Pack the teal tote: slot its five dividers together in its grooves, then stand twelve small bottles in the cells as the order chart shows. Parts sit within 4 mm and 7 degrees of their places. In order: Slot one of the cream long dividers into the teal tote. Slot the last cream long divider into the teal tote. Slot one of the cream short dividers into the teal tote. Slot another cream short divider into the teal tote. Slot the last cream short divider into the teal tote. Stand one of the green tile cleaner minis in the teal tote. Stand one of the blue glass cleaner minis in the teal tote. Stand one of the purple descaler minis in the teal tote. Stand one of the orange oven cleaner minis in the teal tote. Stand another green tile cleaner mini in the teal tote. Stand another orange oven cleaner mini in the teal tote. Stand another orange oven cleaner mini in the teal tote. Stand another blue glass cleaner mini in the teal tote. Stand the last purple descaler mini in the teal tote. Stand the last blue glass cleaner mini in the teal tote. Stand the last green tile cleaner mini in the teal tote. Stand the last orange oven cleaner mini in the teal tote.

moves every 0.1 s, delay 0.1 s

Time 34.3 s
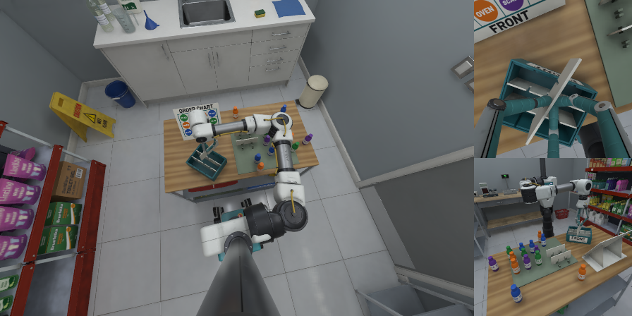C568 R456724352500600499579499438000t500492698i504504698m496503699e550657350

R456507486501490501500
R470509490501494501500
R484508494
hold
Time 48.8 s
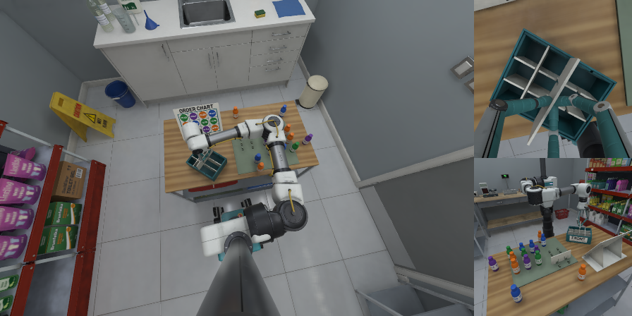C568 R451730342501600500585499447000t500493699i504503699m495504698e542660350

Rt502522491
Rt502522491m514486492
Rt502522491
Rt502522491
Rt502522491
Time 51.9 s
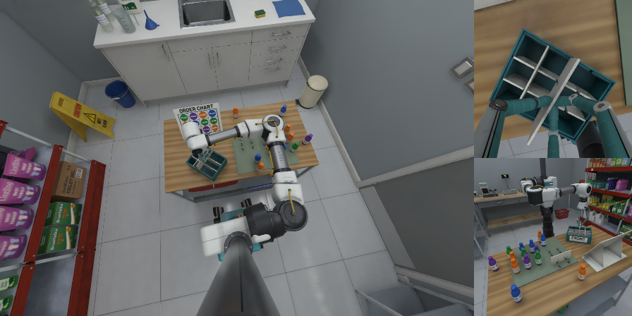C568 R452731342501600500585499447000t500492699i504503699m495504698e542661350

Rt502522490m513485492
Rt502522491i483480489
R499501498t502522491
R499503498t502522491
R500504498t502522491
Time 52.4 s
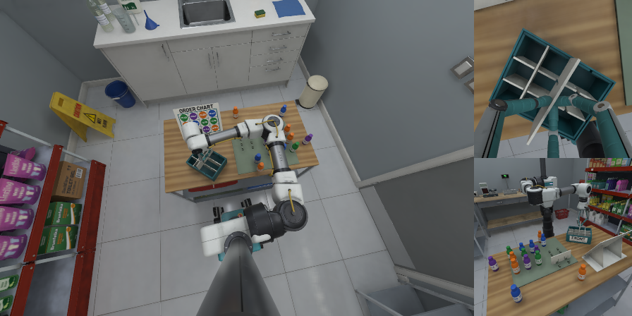C568 R452731342501600500585499447000t500492699i504503699m495503698e542661350

R500504499t502522491
Rt502522491i484481490
Rt502522491
Rt502522491
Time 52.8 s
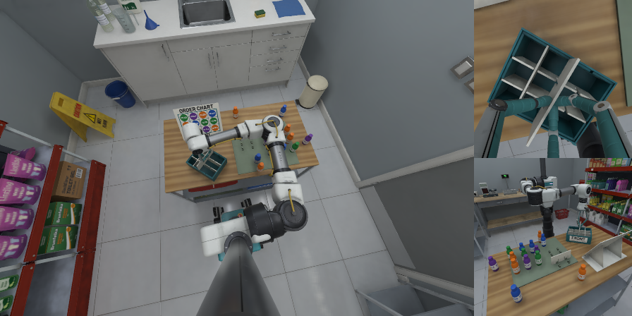C568 R452732342501600500585499447000t500492699i504503699m495503698e542662350

Rt502522491
Rt502522491i483481489
R499499498t502522491
R499496498t502522491
R499492498t502522491
R499490498t502522491
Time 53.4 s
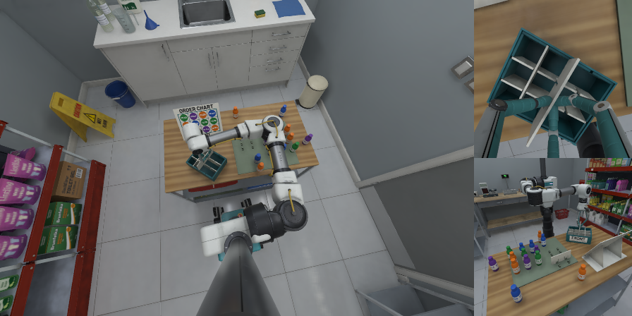C568 R452732342501600500585499447000t500492699i504503699m495503698e542661350

R499491499t502522491
R499493499t502522491
R499496499t502522491
Rt502522491m513485492
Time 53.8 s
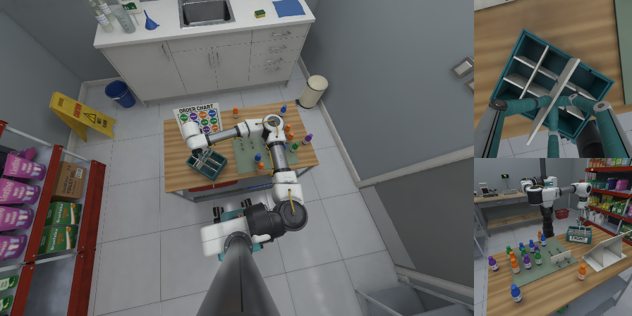C568 R452730342501600500585499447000t500492699i504503699m495503698e542660350

Rt502522491
Rt502522491
Rt502522491
Rt502522491
R499500498501499501500t502522491
R500501498t502522491
R500503498t502522491
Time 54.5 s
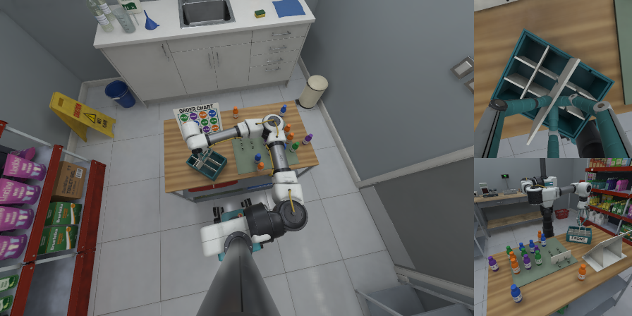C568 R452730342501600500585500448000t500492699i504503699m495503698e542660350

R500503498t502522491
Rt502522491
Rt502522491
Rt502522491
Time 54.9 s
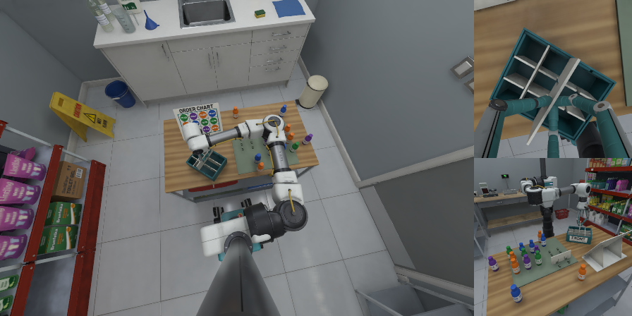C568 R452731341500600501585500448000t500492699i504503699m495503698e543661350

Rt502522491m513484492
Rt502522491
R499500499t502522491
R499501499t502522491
R499503499t502522491
R499504499t502522491
R500504499t502522491
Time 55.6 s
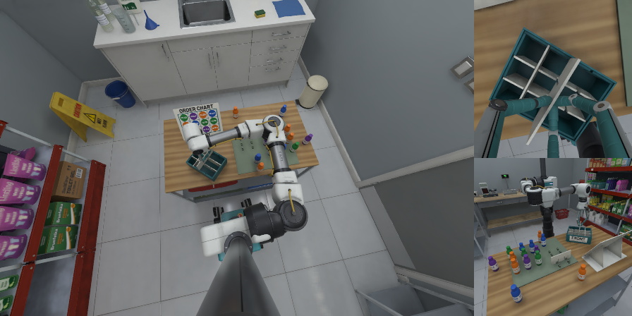C568 R452731342500600500585500448000t500492699i504503699m495503698e542662350

Rt502522491
R500501499t502522491
Rt502522491
Rt502522491
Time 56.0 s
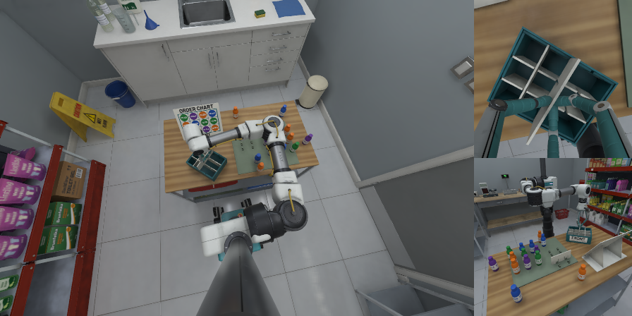C568 R452733342501600500585500448000t500492699i504503699m495503698e543662350

Rt502522491
Rt502522491
R499502499t502522491e500499500
R499507499t502522491e500502500
R499515499t502522491e502506500
R499522498t502522491
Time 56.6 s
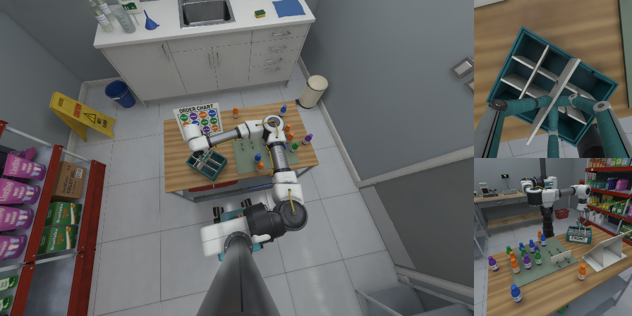C568 R452735342501600500585500448000t500492699i504503699m495503698e543662350

R500526499t502522491
R500526498t502522491
R499524499t502522491
R499521499t502522491
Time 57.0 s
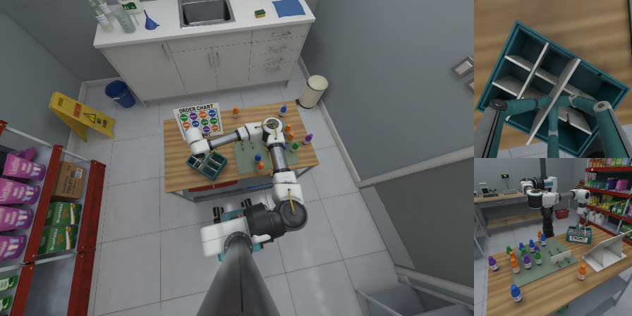C568 R452743341501600500585500448000t500492699i504503699m495503698e543667349

R499517499t502522491
R499513498t502522491
R499508499t502522491
R500504499t502522491
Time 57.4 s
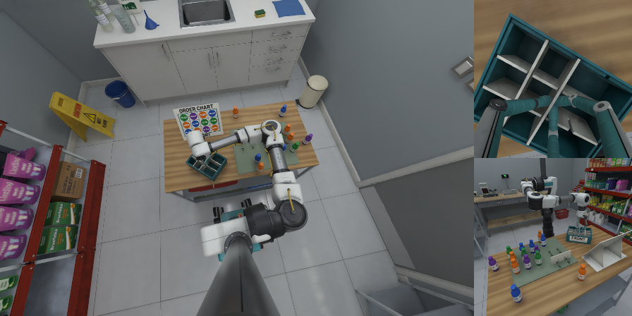C568 R452748341501600500585500448000t500492699i504503699m495503698e543669349

Rt502522491
Rt502522491i484481490
R500500499500499500500t502522491i483481489
Rt502522491
Rt502522491
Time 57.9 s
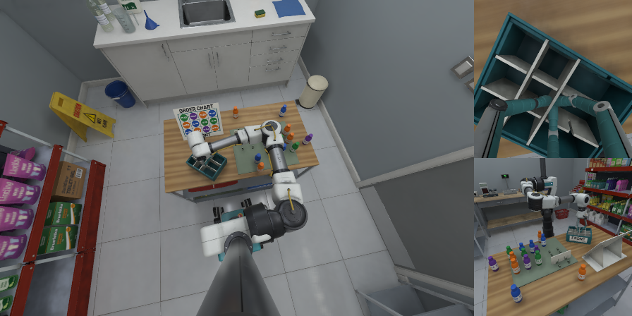C568 R452748342500600500586500448000t500492699i504503699m495503698e543670349

Rt502522491
Rt501517494i487487493m510488495
R499501499t500506498i496495498m503496498
Rt500499500i501500500m499500500
Rt500499500i501500500m499500500
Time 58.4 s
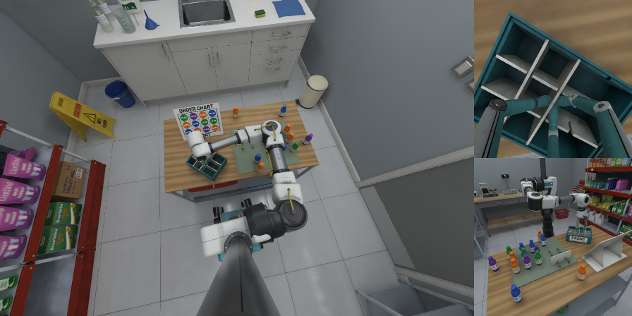C568 R452748342500600500586500449001t500491700i504504699m494504698e543670349

Rt500498500i502501500m499500500
R499500499t500498500i502501500m498501500
R499497499t500495500i507503500m494503500
R499486499t500491500i513506500m488506501
R501473500t500493500i515506501m486506502
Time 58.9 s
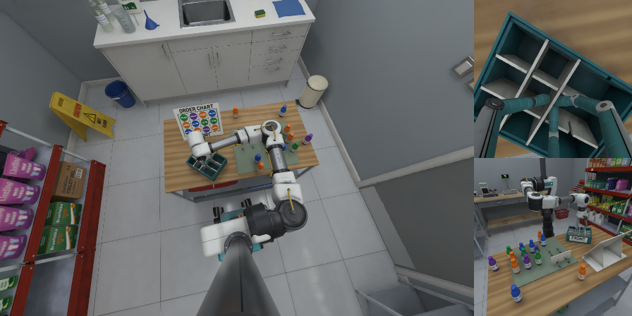C568 R452748341500600500586500449012t500485700i509507699m490507698e543669349

R507461506501502500500i514506501m487506502
R516457514500504500500i509503501m493503501
R530468526500509500500i499499500m502499500
R541481536500514500500i495498500
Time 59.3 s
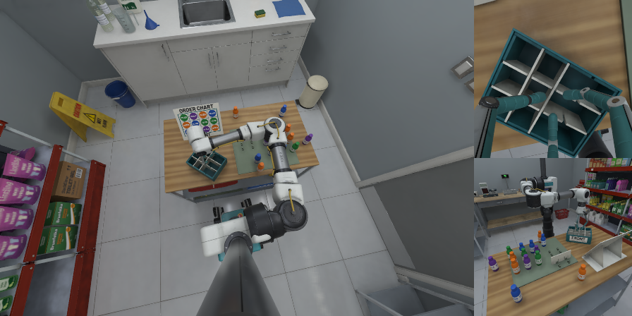C568 R456736346500600501584500445032t500481700i521512700m479512700e548663350

R549493543500518500500i495498500m504498500
R551497546500520500500m502499500e548496496
R552499546500521500500e546496494
R552500546500522500500
